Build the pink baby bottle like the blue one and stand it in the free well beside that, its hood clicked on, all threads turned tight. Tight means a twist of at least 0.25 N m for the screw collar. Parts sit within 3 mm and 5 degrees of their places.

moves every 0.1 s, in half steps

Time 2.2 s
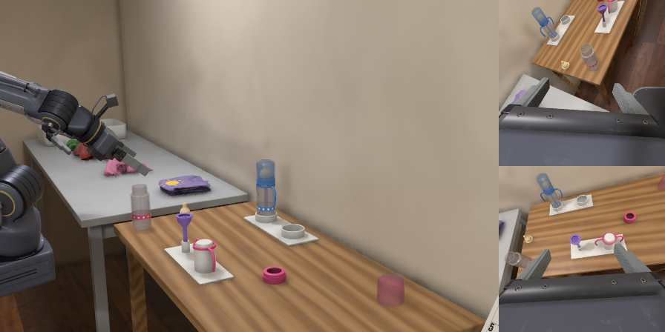C513 R430575595566564540542513410110e318514582 L368581700574560471441539430110e262511685

hold
R500496500 L500494500
R500484500e500484500 L500484500e500484500
R498468499e500468500 L498470499e500468500
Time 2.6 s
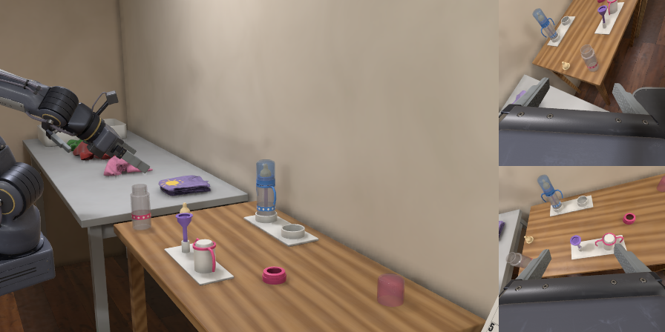C513 R430573596566564540542513410110e318513583 L368579700574560471441539430110e262510684

R498458499e500460500 L498458499e498460499
R498448499e498460503 L498448499e495460497
R498452499e498460503 L500450500e497458498
R498458499e500460500 L500458500e500460500
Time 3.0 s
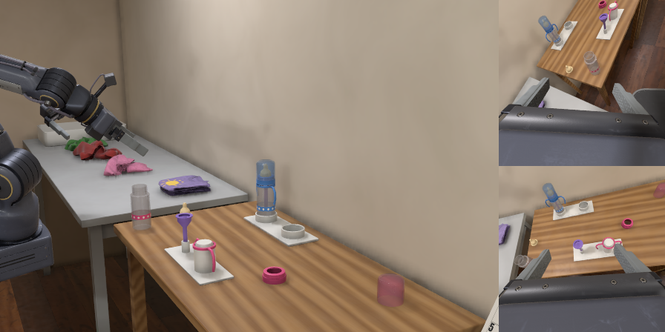C513 R430563595565564540542513410110e317504583 L368568700574560471441539430110e261501684

R501458498e501458498 L501458498e502458501
R501458498e500458500 L498458499e500458500
R500460500e500460500 L499458497e500460500
R500462500e500460500 L498462499e500460500
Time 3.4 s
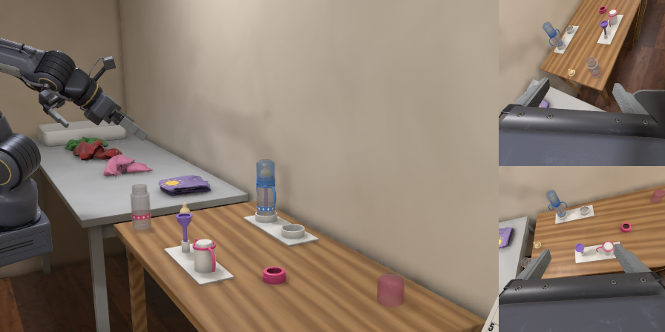C513 R430554595566564540542513410110e317495583 L368560700574560471441539430110e261492684

R498460499e500460500 L500462500e502460501
R498464499e501460498 L500464500e503460502
R500474500e504460493 L500474500e505462503
R500488500e503476495 L498488499e503478502
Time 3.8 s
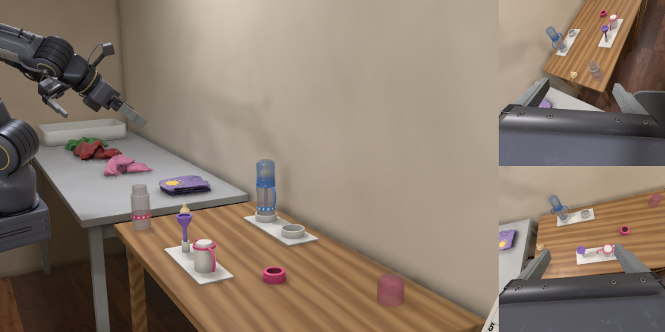C513 R430547596566564540542513410110e318486583 L368552700574560471441539430110e262483685

hold
hold
hold
hold
hold
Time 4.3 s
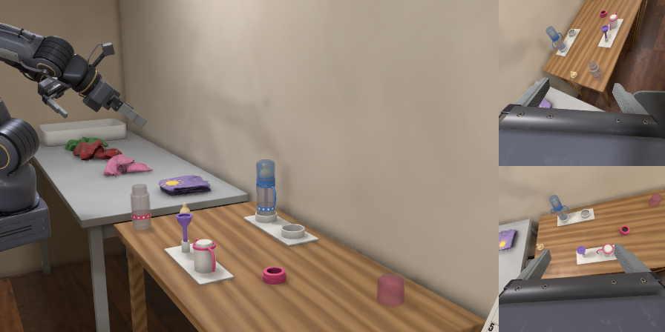C513 R430547596566564540542513410110e318485582 L368553700574560471441539430110e262482685

B503495496
B509486489
B515476480
L509500497 B521467472
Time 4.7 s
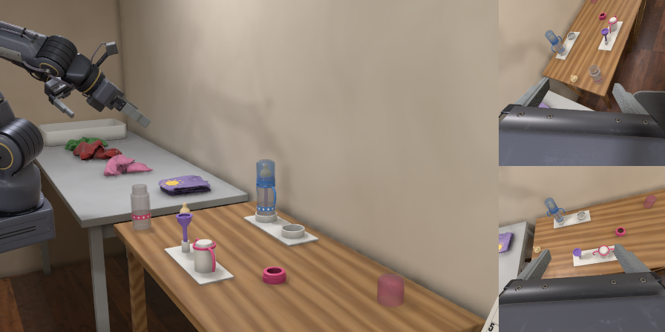C513 R435546590567564538539513409110e323485581 L376552697574560469439540432110e271482685

B526458465
B530452461
B532448458
B532446456
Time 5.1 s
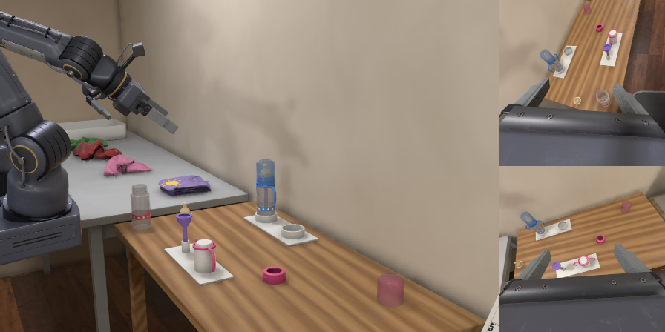C513 R452547573570564531530513405110e342485573 L405552684570560461432539438110e303482683

B532446455
B531450458
B529454462
B524460467
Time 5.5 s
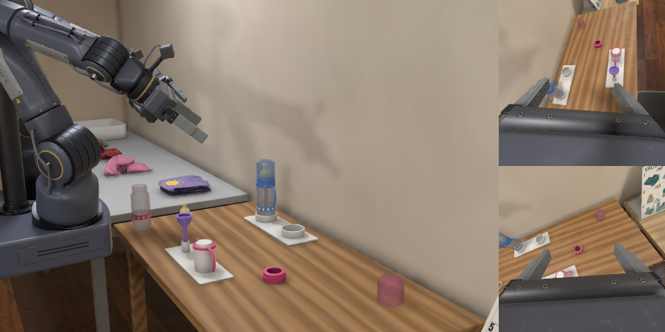C513 R474547544574564521516513402110e362485563 L443553662563561452424539449110e337482676

B519468473
B514478482
B508488490
hold
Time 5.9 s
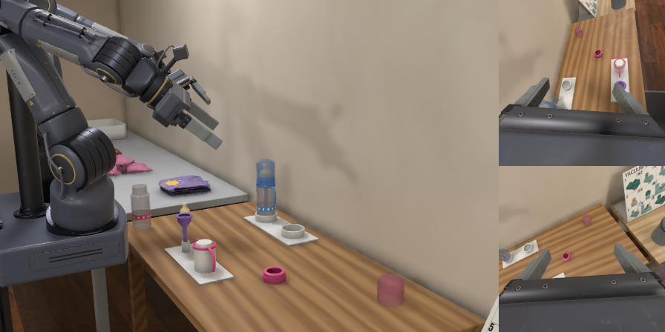C513 R481547531575564516510513401110e370485557 L457553650560561448421539454110e352482671

hold
hold
hold
hold
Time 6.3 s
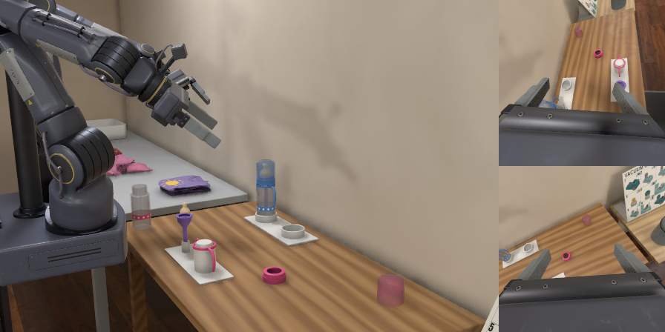C513 R480547531575564516510513401110e370485557 L457552651560560448421539454110e352482671

R496494528500490500474 L503496507498494506500
R489488560500480500500 L506492513494488513500
R485484586497472501500 L508492517491484518500
R482484601497466501500 L510492518489480524500
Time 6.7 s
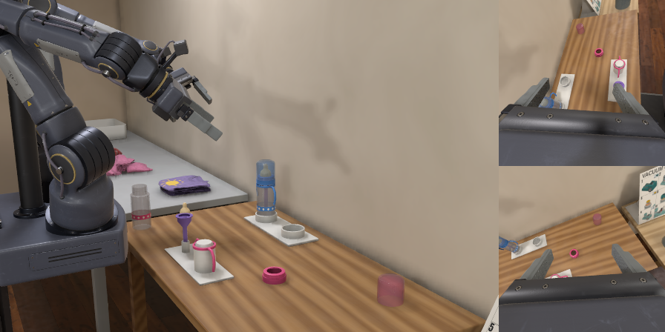C513 R479545543572565525523512403095e366487557 L458551653559564450422530446110e353482671

R481488602500464500500 L510492518486478525500
R478492603500462500500 L508490517486476525500
R474496598499462502500 L509490515486476522500
R473498592499462502500 L509490515487480520500
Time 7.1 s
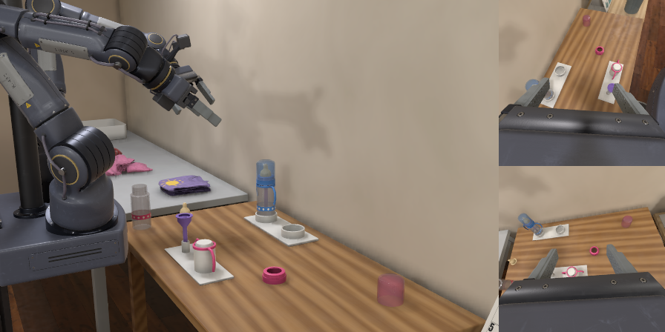C513 R474543566562566543548511413084e362490553 L460549657555569453429510431110e356482672

R473502588498462499500 L507492514490484515500
R472506587498460499500 L505494511492488509500
R471510581500462500500 L502496504
R470512578500462500500 L500498500499498502500
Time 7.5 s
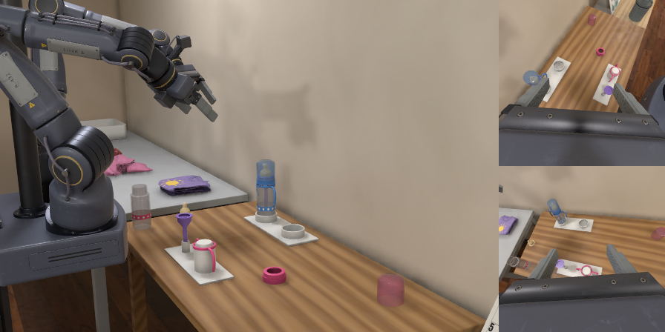C513 R468544585548566558571510430084e364489545 L462548660554570454435500424110e357482672

R468514575498464499500
R466518573498462499500
R464520572498462499500
R463524574498464499500
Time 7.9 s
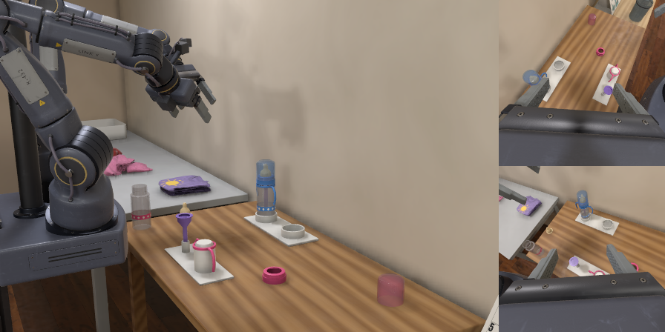C513 R462548600532567567586508450084e374486536 L461548660554571454435500424110e357482672

R462528573498464499500
R459530574498464499500
R454536577499462497500
R453544579499464497500
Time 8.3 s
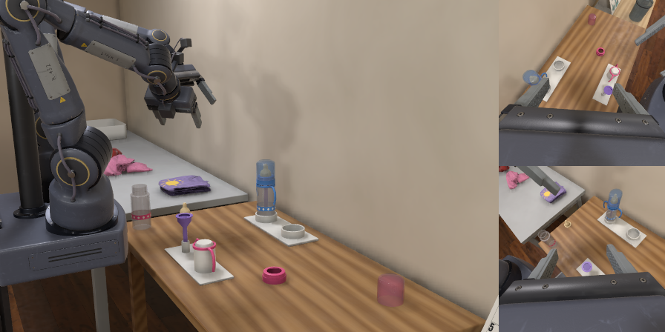C513 R452556619511568572598506480084e393482530 L461548660554571454435500424110e357482672

R451550578497466498500
R448552579497468498500
R450552577499474497500e680526520
R451552575502478497500e645526559
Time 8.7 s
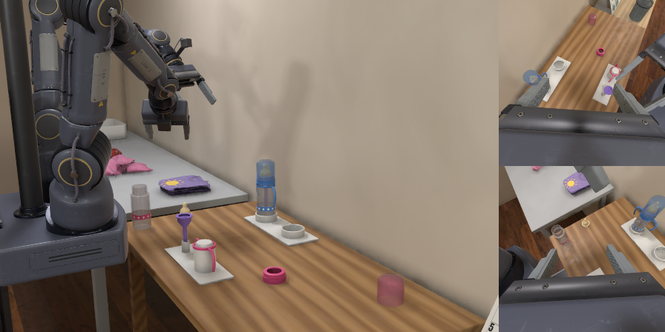C513 R442567636495570572600504503084e429484530 L462548660554571454435500424110e357482672

R445558576499478497500
R444564574499482497500 L497498501
R447568570499486497500
R448570564499488497500
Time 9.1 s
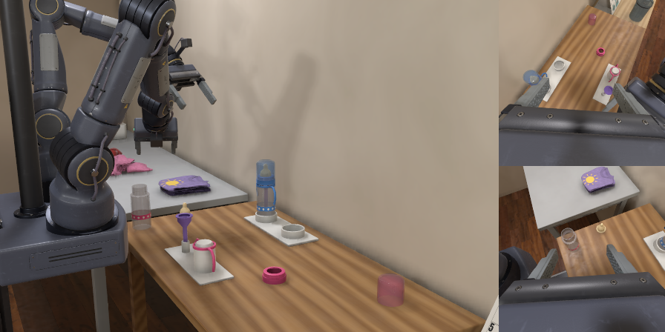C513 R430581653485570570598503518084e448488554 L462548660554571454435500424110e357482672

R451570561499488497500
R451574561499490497500
R454574556499492497500
R457570548499492497500
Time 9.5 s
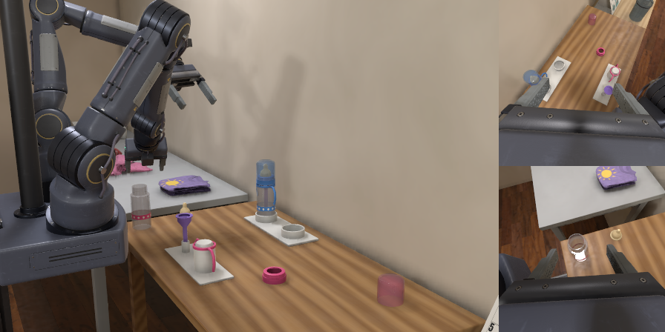C513 R419597666480571568596501527084e451495582 L462548660554571454435500424110e357482672

R467556536499494497500
R480542523
R491522511
hold
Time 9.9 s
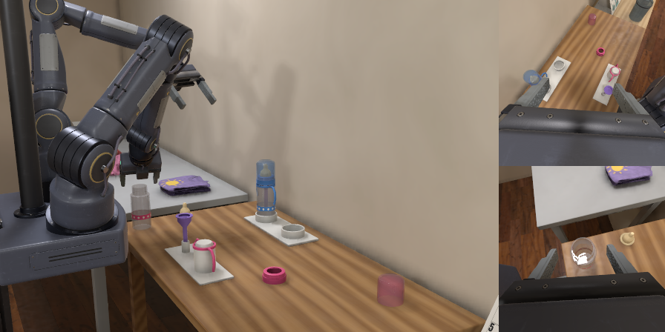C513 R414607672479571567596500529084e451502595 L462548660554571454435500424110e357482672

hold
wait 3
R499498497 L498498496
R498496496
L498498496
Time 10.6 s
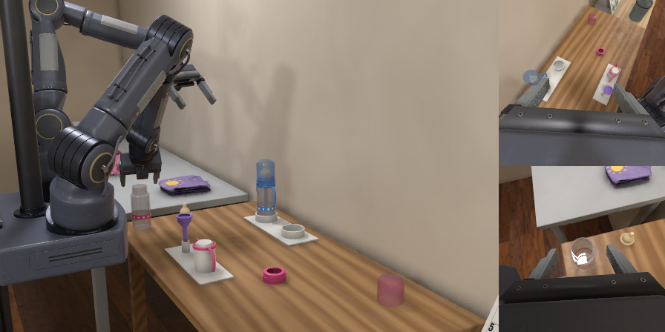C513 R414607672479571567596500529084e451502595 L462548660554571454435500424110e357482672

L498498496
hold
hold
R498522506
R497544515501498498500e505534539
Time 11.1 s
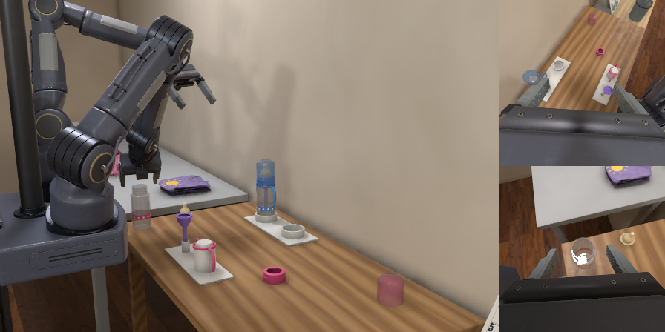C513 R413607673479571567596500529084e451503596 L461548660554571454435500424110e357482672

R497550519e504540545
R493546517e504540541
R492544516e506540538
R495540516
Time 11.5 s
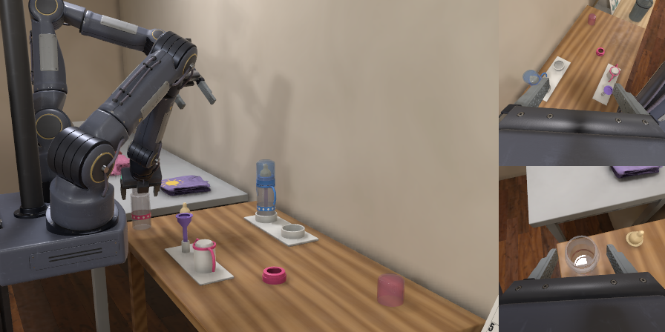C513 R412620677479571567595500530084e452512606 L461548660554571454435500424110e357482672

R497534512
R496530509500502500468
R497516505
R497506501500500500500
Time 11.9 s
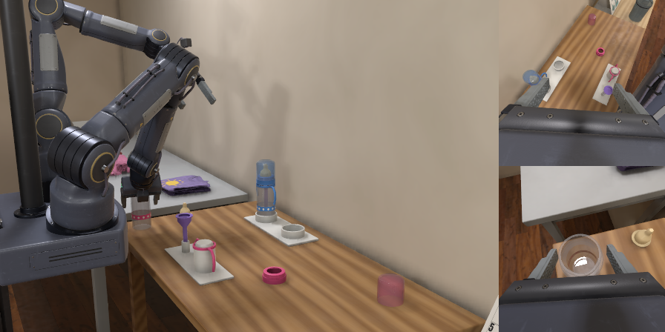C513 R412626680479571567596500529084e452518611 L461548660554571454435500424110e357482672

hold
hold
hold
hold
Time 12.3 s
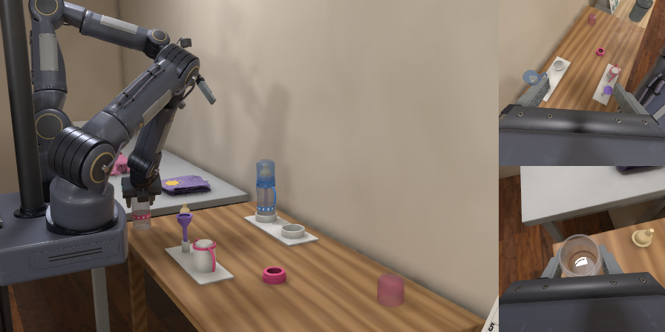C513 R412626680479571567596500530056e453518611 L461548660554571454435500424110e357482672

hold
hold
R507482497500502500500
R518466495500504500500
R544464488500510500500
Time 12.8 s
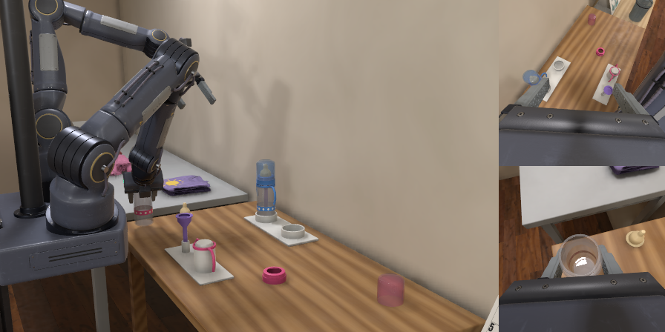C513 R415622680481571567596500527056e453515608 L461548660554571454435500424110e357482672

R571472482500516500500
R594478478500520500500
R600482475500522500500
R606486474500526500500e526486450
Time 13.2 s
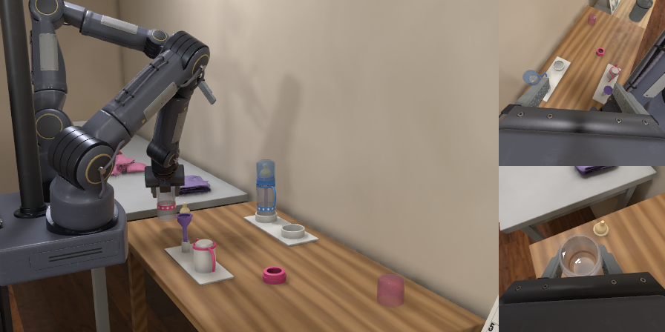C513 R436617675492571570599500511056e460511597 L461548660554571454435500424110e357482672

R606488474501528498500
R605490475501530498500
R606490474500534500500
R607490472500536500500
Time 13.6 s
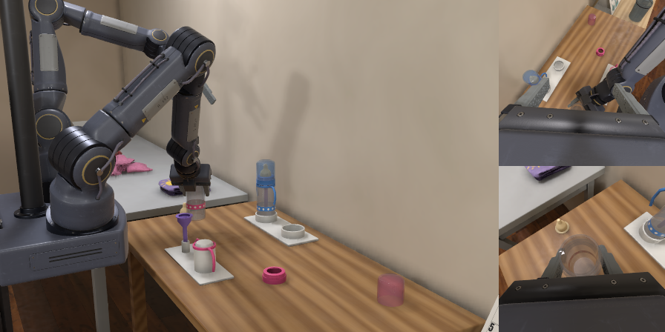C513 R459615669509571570599500487056e463509587 L461548660554571454435500424110e357482672

R603490474500536500500
R603492474500536500500
R603494474501536498500e495490497
R604494473501536498500
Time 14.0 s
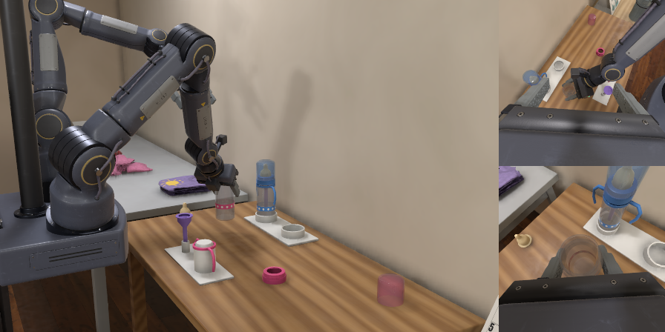C513 R483614663528571565592500461056e464507584 L461548660554571454435500424110e357482672

R607492472500534500500
R606494469498532499500
R606494469498532499500
R604496473500528500500
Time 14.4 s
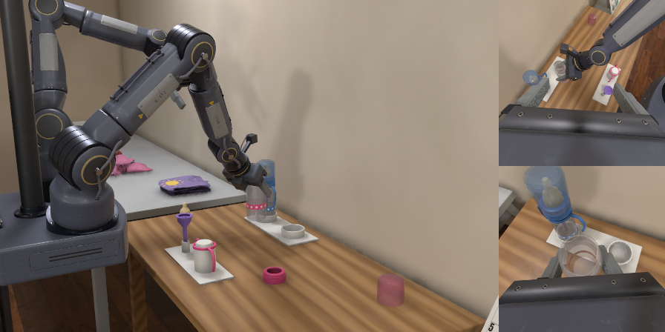C513 R506613657542571556580500440056e464506584 L461548660554571454435500424110e357482672

R602498472500524500500
R600502472501522498500
R587502476501520498500
R565508481500516500500
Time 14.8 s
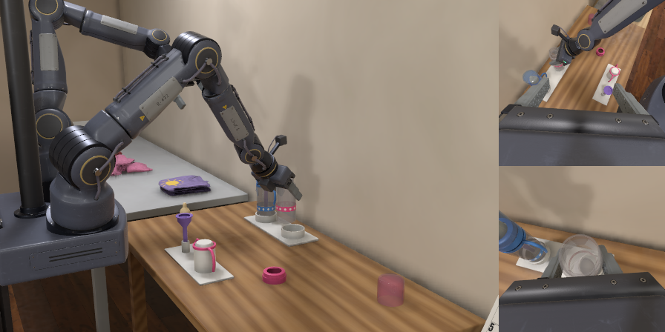C513 R527614652551571549569500428056e467510585 L462548660554571454435500424110e357482672

R537512488500508500500
R514508493
hold
hold
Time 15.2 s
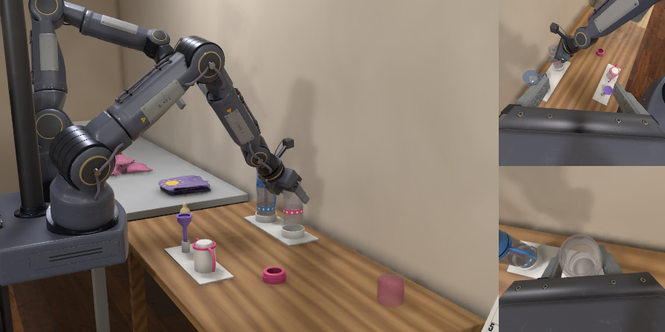C513 R530616651552571548567500426056e468513585 L461548659554571454435500424110e357482672

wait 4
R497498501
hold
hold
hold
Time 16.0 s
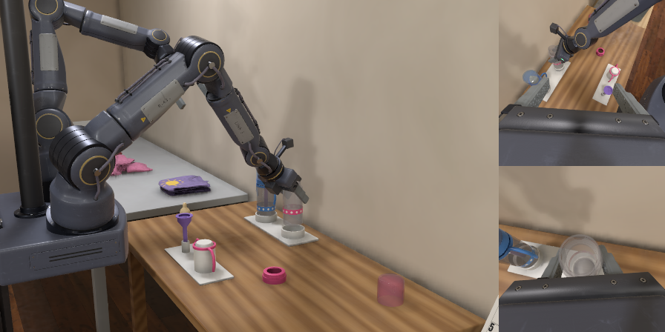C513 R530616651552571548567500426056e468513586 L461548660554571454435500424110e357482672

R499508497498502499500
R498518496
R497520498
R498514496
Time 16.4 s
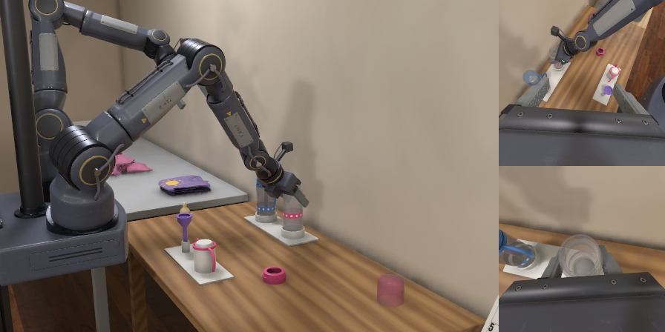C513 R530619651552571547567499426055e469515587 L461548660554571454435500424110e357482672

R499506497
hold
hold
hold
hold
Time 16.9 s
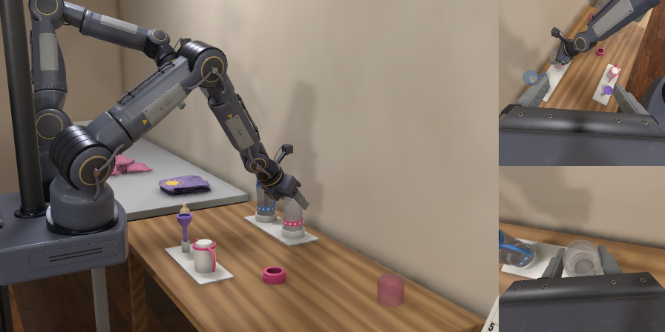C513 R530620651552571547567500426055e470515587 L461548660554571454435500424110e357482672

R498500499500500500519
R498502499
hold
hold
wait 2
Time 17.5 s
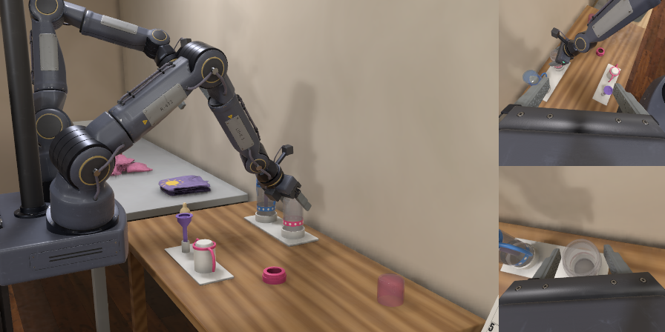C513 R530621651552571547567500426074e470516587 L461548660554571454435500424110e357482672

hold
hold
R488478490 L499516480500500500464
R478456479 L499536461500498500500
R472440470500502500500e463444480 L498552444500494500500
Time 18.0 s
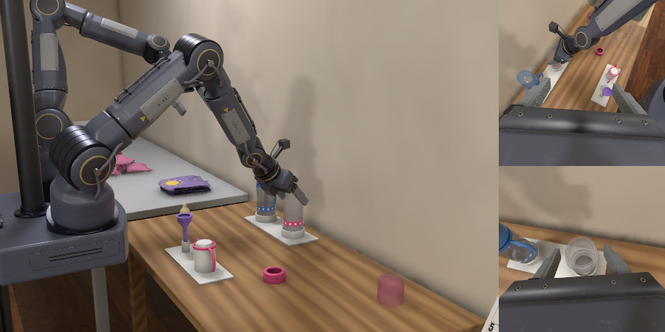C513 R527614648552571546567499425074e468511584 L462554654554571455436500423099e358482672

R475434462e456442476 L496562433500492500500
R492434447500504500500 L496568430500492500500
R516438429500506500500 L498570427501492498500
R540450421500508500500 L499570428501490498500
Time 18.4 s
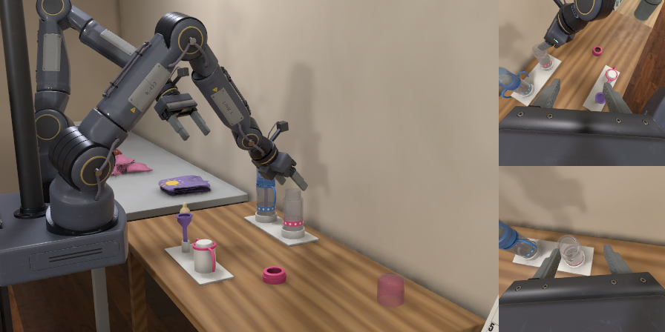C513 R528601635554571545564500423074e460500575 L461569639557571458441500419074e363482672

R554462421500510500500 L499568428500490500500
R557466425503508499500 L497566431500490500500
R551470430501506498500 L496564437502488501500
R540474443500506500500 L494566436502488501500e600544551
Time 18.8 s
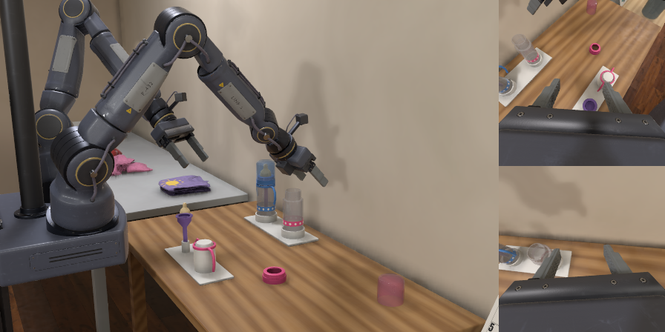C513 R539594619557571542559500419074e461497563 L461584624560572464448500415074e378485675

R525478462 L496566433500488500500e620560547
R513486477 L498566430497488498500e630568521
L499566428499490497500e631570490
L498568427501492498500e631574469
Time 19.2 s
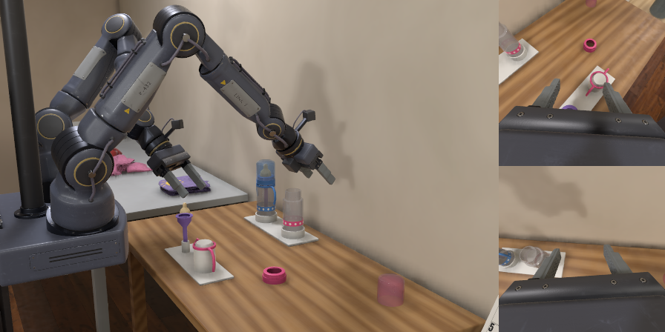C513 R542592615557571542559500419074e460497559 L461599608563571468455500411074e406499680

L500568431501492498500e618578451
L501570433500492500500e606580440
L503566440500492500500e584574438
L505552456e558560447
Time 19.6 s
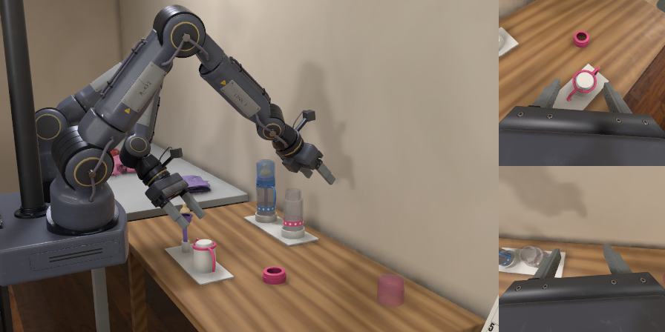C513 R542592615557571541559500419074e460497559 L462615594564571472460500408074e429516667

L508536474500498500500
L505518489498498499500
hold
L499498502500500500500
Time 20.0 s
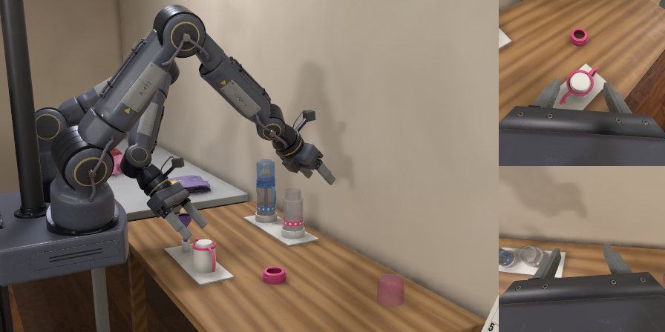C513 R542592615557571541559500419074e461497559 L463618592565571472461500408074e434522663

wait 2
L497500501
hold
R498498503
hold
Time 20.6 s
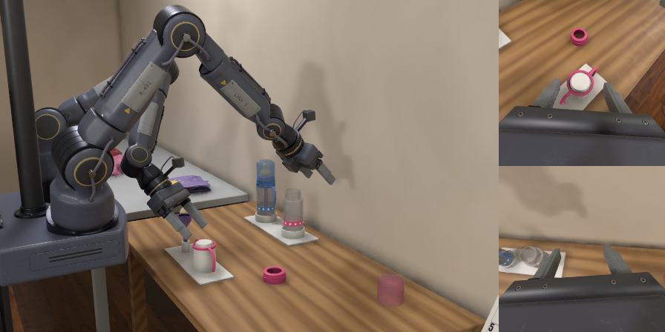C513 R542592615557571541559500419074e461497559 L463618592565571472461500408074e434521663

hold
hold
L509514497
L520530494
L524534492
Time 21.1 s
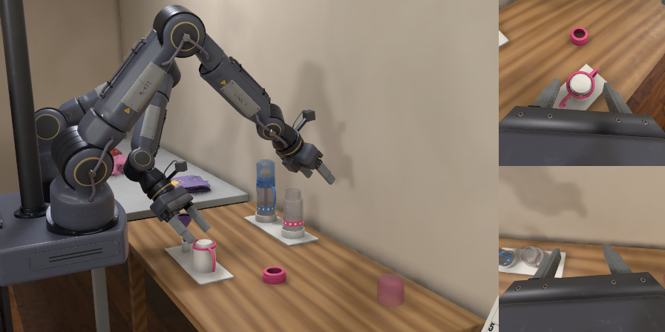C513 R542592615557571541559500419074e461497559 L466621591565571472461500408074e436525662

L523530491
L517524492
L513518494501500498480
L507510497
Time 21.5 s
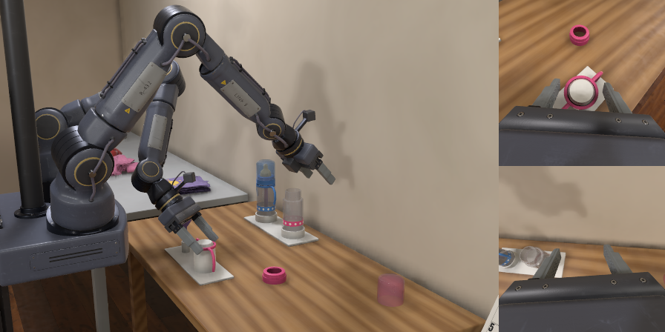C513 R542592615557571541559500419074e461497559 L470627589565571473461500408074e439530660

L501504498
L500500500
hold
hold
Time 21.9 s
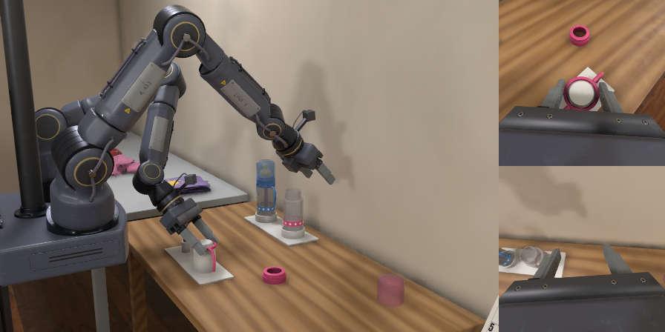C513 R542592615557571541559500419074e461497559 L471628589565571473461501408057e439531660

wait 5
L496500502
hold
L496500502
hold
hold
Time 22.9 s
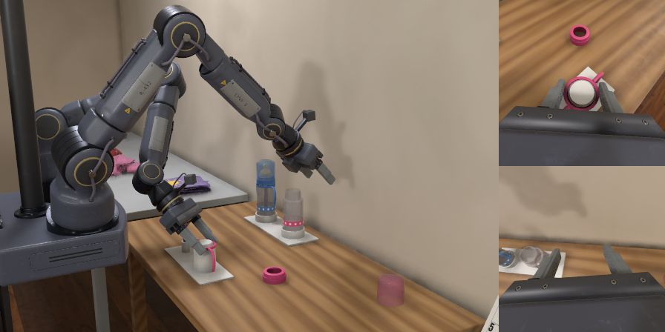C513 R542592615557571541559500419074e461497559 L471628589565571473461501408057e439531660

L499476502
L501452506500502500500
L515440514500508500500
L529438529500512500500
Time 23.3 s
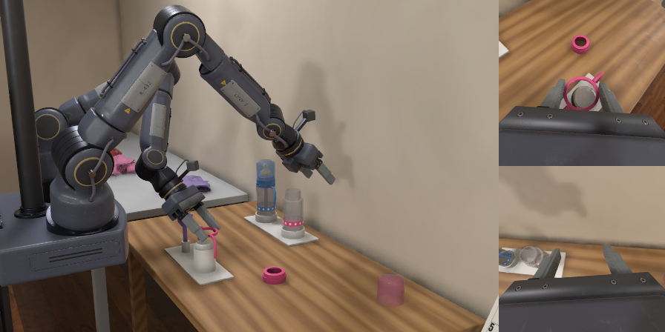C513 R542592615557571541559500419074e461497559 L473618592564571470457501410057e435523663

R497498501 L544436543500516500500
L553440554500518500500
L558446557498518499500
L563452561498518499500
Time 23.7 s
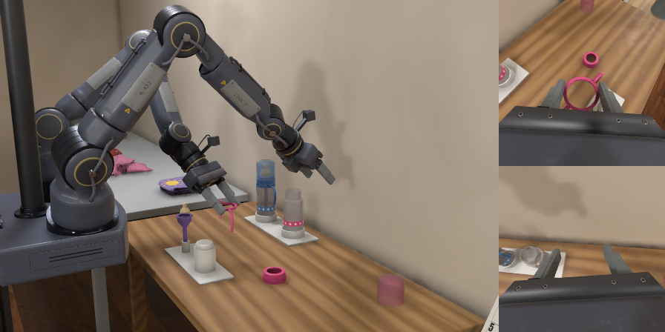C513 R542592615557571541559500419074e461497559 L485606603560571462446500416057e423510673

L565458564500516500500
L567464566500510500500
L569470567
L570478568501496498500
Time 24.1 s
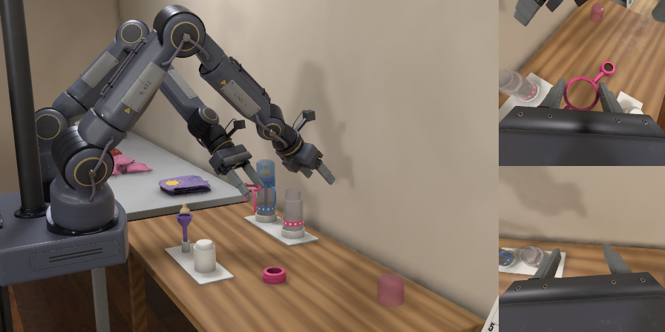C513 R542592615557571541559500419074e460497559 L501599618557571459441500419057e417503669

L571486570501488498500
L573494572500482500500
L572502573500478500500e528522483
L570510572501478498500e532530488
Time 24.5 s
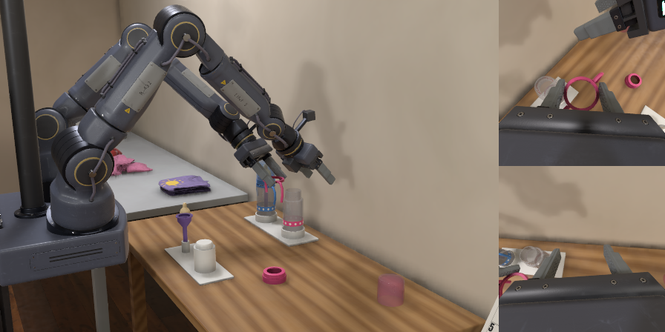C513 R542592615557571541559500419074e460497559 L517599634562571467453500412057e421505664

L568520571501478498500e537540491
L562526562500482500500
L541528544500486500500
L521526526501490498500
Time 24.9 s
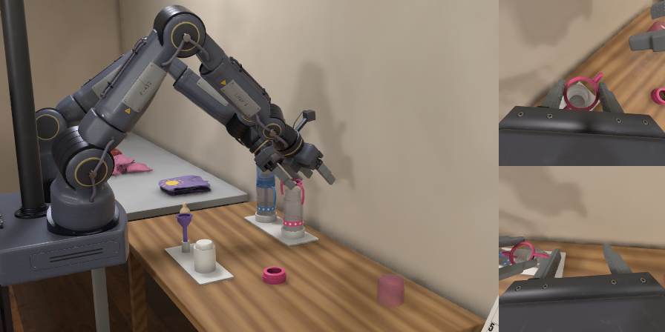C513 R542592615557571541559500419074e460497559 L529604645566571474463500407057e429513662

L505516511
hold
hold
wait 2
L498498499
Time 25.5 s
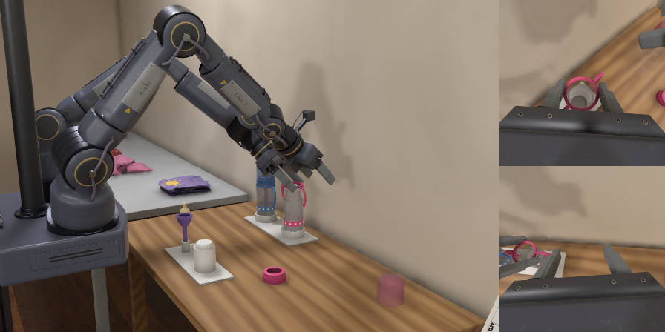C513 R542592615557571541559500419074e460497559 L530606646567571476465501406057e430515663

L498504499
L497518501499500502500
L496526502497500501500
L497526501
